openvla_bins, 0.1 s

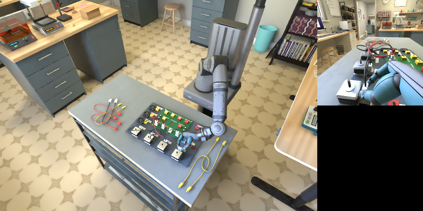R 111 212 964, -48 86 20, -69 -50 52, 5, tips 14 26 104, 13 51 105, 6 38 52. Base. Camera 1758, -5 -68 -73

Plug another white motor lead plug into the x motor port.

128 128 127 128 128 128 0 128 128 128 128 128 128 128 128 128 128 128 128
